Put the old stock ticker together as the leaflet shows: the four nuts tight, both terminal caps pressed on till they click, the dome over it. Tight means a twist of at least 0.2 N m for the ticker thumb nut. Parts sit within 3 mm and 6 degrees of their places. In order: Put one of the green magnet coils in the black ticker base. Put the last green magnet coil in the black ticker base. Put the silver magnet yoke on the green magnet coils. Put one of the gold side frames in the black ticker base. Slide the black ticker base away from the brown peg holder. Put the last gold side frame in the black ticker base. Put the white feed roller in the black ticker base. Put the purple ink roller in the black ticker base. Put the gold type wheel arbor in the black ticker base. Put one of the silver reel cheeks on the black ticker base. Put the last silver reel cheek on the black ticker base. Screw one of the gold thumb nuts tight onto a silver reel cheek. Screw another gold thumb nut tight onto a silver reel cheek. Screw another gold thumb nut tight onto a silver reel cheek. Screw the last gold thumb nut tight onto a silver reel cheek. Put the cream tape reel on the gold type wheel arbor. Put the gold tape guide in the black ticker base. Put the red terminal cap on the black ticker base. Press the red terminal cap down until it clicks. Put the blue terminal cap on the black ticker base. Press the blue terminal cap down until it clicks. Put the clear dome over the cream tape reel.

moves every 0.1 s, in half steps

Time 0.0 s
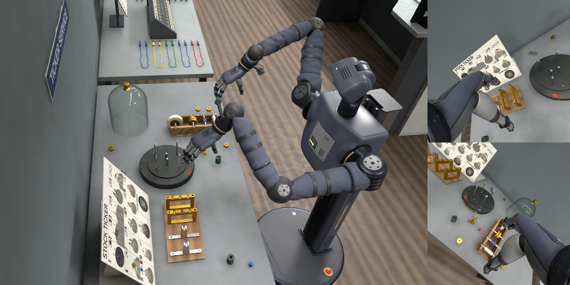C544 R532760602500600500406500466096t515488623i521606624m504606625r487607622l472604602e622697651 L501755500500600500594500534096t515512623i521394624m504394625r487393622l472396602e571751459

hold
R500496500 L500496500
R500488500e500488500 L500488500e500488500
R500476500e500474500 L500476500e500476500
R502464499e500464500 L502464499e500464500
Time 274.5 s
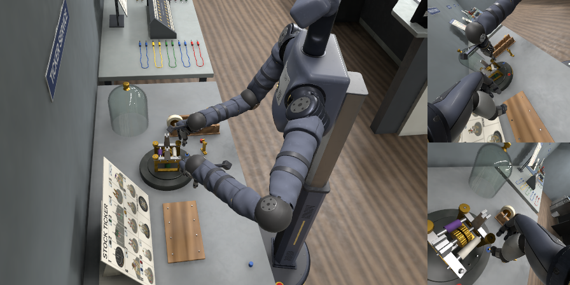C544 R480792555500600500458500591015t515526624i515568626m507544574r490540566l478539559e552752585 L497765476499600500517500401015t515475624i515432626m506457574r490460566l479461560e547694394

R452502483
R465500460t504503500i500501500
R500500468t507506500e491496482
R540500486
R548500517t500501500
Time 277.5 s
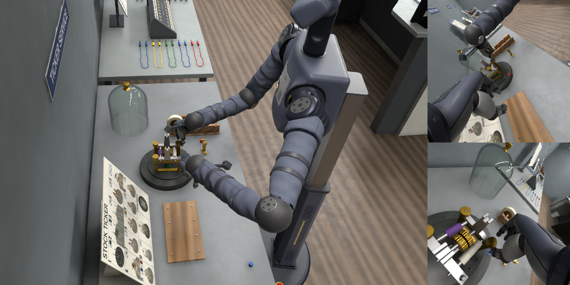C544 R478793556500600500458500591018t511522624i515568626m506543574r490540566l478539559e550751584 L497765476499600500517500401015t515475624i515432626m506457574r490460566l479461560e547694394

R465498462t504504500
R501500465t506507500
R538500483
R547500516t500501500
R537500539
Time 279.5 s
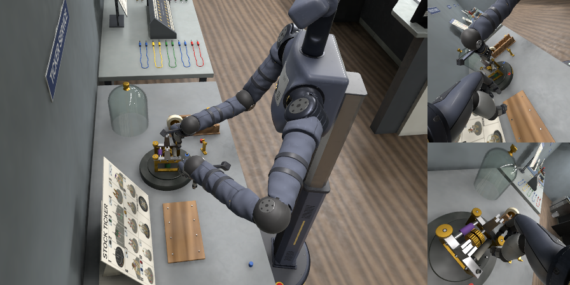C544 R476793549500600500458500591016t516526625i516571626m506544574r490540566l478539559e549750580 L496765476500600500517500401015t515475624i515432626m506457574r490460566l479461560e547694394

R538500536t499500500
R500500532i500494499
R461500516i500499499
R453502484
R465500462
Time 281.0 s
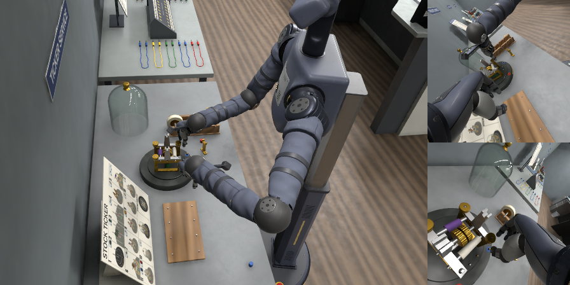C544 R481793555500600500458500591015t515526624i515567625m506544574r490540566l478539559e552752585 L496765476500600500517500401015t515475624i515432626m506457574r490460566l479461560e547694394

R455498486
R468500463t505504500
R501500465t506507500
R536500483t502503500e519510503
R545500516
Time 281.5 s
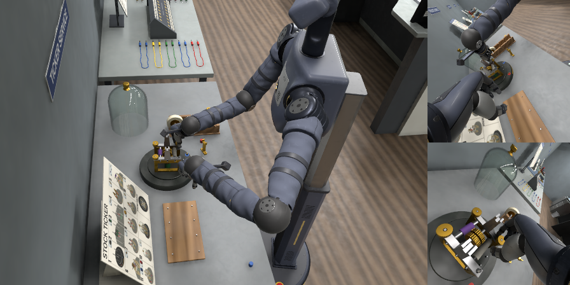C544 R477793549500600500458500591016t516526625i516572626m506544574r490540566l478539559e548750580 L496765476500600500517500401015t515475624i515432626m506457574r490460566l479461560e547694394

R537502539
R501500534t499499500i499494499
R461498516
R453500484i500499500
R465500462t504503500
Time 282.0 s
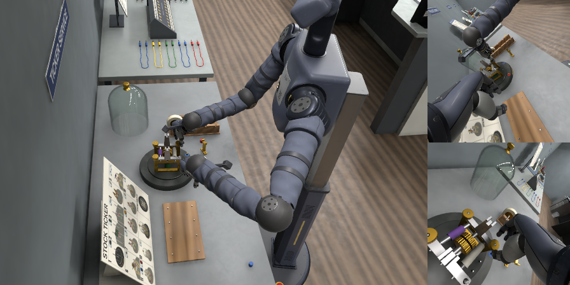C544 R477793555500600500458500591020t509521625i515568625m506543574r490540566l478539559e548750582 L497765476499600500517500401015t515475624i515432626m506457574r490460566l479461560e547694394

R500500468t507506499
R539500484
R547500516t501501500
R537500539t499500500e525510540
R501500534i499493499
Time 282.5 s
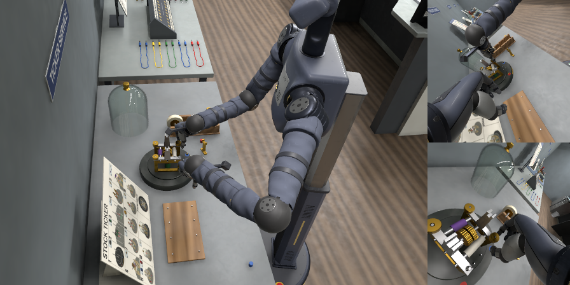C544 R481793553500600500458500591015t516526624i515569626m506544574r490540566l478539559e552752584 L496765476500600500517500401015t515475624i515432626m506457574r490460566l479461560e547694394

R463500515i499498500
R453502484
R464500465i500501500
R500498468t506506500
R539500484
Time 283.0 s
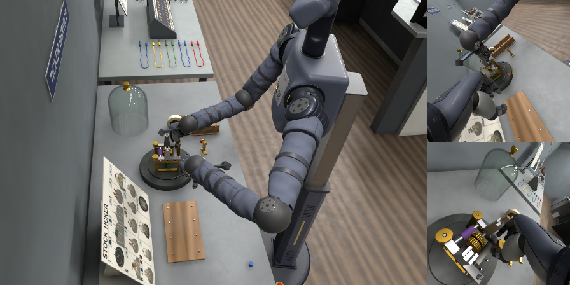C544 R474793550500600500458500591015t515526624i515568625m507544574r490540566l478539559e547749579 L496765476500600500517500401015t515475624i515432626m506457574r490460566l479461560e547694394

R547498516
R541498537t500495500i500501499
R525490529t500493500i500502499e515504531
R504478509t500495500i500503500e495498515
R488476496t500492500i500507500
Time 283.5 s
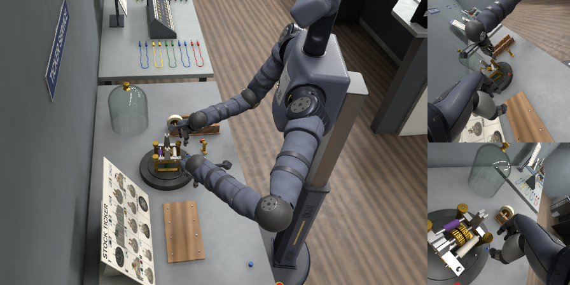C544 R482790555500600500458500591023t515521624i515574625m506544574r490540566l478539559e552752586 L497765476499600500517500401015t515475624i515432626m506457574r490460566l479461560e547694394

R479478491i500506500
R478478489
R483482490
R490488496
hold
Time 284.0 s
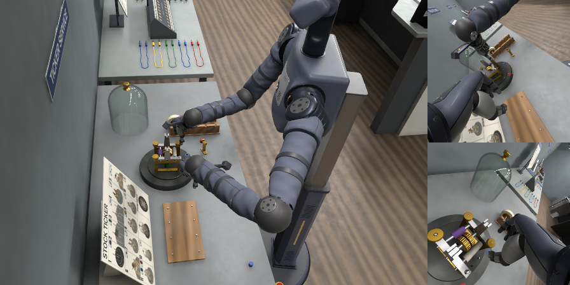C544 R477785552500600500458500591031t515515624i515579625m506544574r490540566l478539559e547750583 L497765476500600500517500401015t515475624i515432626m506457574r490460566l479461560e547695394

hold
hold
Rt500499500i500501500
Rt500493501i502508501m499501511
Rt500484501i504516501m498513533
Rt500478499i507522499m499544547
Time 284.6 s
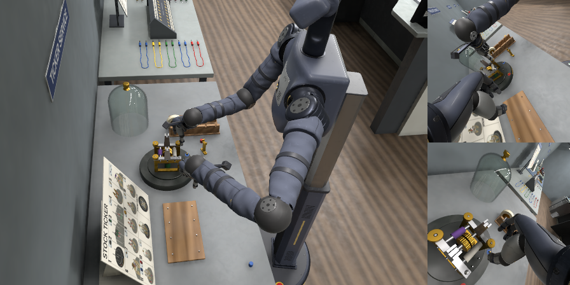C544 R477785552500600500458500591044t515507625i517588626m505545589r490540566l478539559e547750583 L497765476500600500517500401015t515475624i515432626m506457574r490460566l479461560e547695394

Rt500480498i506515499m501557537
Ri504508499m502547516
Ri502504499m501524502
R500500500m500509499
hold
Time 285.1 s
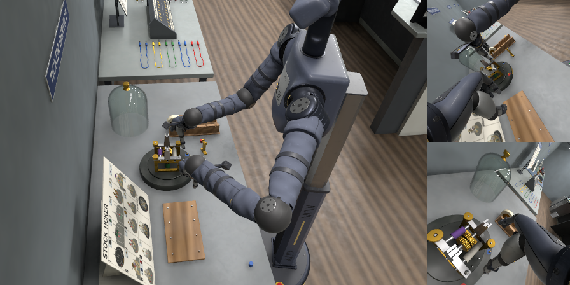C544 R477785553500600500458500591096t515488623i523605624m506605626r490540566l478539559e547750583 L497765476500600500517500401015t515475624i515432626m506457574r490460566l479461560e547695394

hold
R500500500500494500500t500513501i500491501m500491500
R500500500503490501500t500517501i500488501m500488500
R500500500503488501500t500515501i500487500m500488500
R502500499503486501500t500512500i500489500m500488500
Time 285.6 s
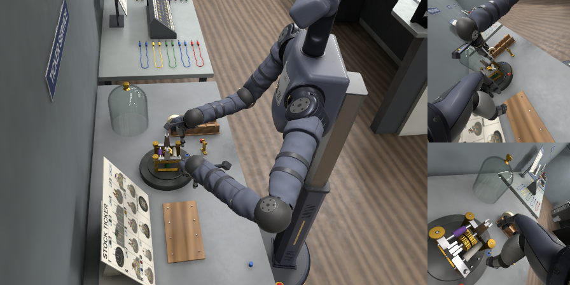C544 R477785552499600501453499588076t515503624i523593625m506595625r490540566l478539559e548750584 L496765476500600500517500401015t515475624i515432626m506457574r490460566l479461560e547695394

R502500499501486502500t500514500i500488500m500488500
R499500498501488502500t500513500i500488500m500488500
R500500500503488501500t500511500i500489500m500488500
R500500500503486501500t500508500i500489500m500488500
R499500498501486502500t500501500i500498500m500499500
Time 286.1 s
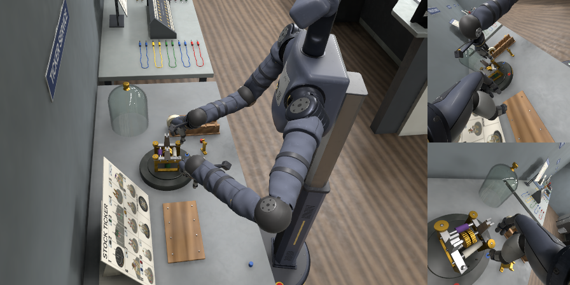C544 R477785552498600503442496581040t515520624i523575626m506576625r490540566l478539559e549750588 L496765476500600500517500401015t515475624i515432626m506457574r490460566l479461560e547695394

R499500498501488502500t501512498i500493499m500495499r500501498l501500499
R502500499503488501500t500500499i500498500m500499500r500501500l501500500
R502500499503486501500t500510498i500493499m500492499r500500499l500500499
R500500500501486502500t499496501i500500501m500498500r500500501l500500501
R500500500501486502500t500504500i500498500m500498500r500499500l500499500
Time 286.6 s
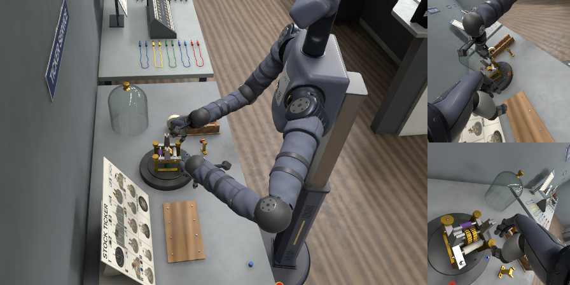C544 R477785552496600504432494573026t515528623i523569625m506570625r490540565l479539559e550750591 L497765476500600500517500401015t515475624i515432626m506457574r490460566l479461560e547695394

R500506500503488501500t500495501i500502500m500501500r500500501l500500501
R499512498503488501500m500501501e500496515
R500516500500492500500
R500518500
R500522500
